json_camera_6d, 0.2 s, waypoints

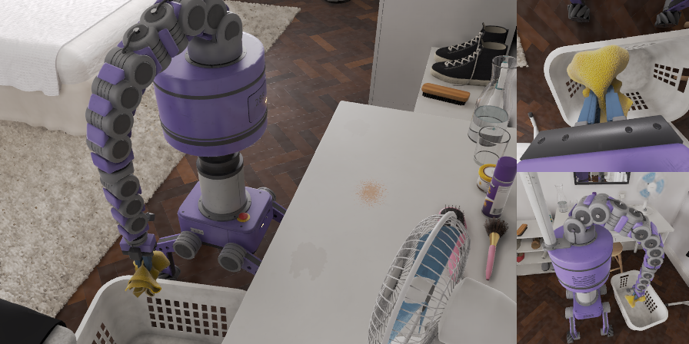R -357 295 1599, 6 77 64, 99 4 -13, 16. Base. Camera 1678, -4 -77 -64
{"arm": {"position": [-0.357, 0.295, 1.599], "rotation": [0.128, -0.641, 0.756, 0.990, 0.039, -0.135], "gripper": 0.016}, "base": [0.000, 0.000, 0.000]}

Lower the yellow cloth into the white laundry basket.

{"arm": {"position": [-0.357, 0.299, 1.603], "rotation": [0.155, -0.638, 0.754, 0.987, 0.061, -0.150], "gripper": 0.008}, "base": [0.000, 0.000, 0.000]}
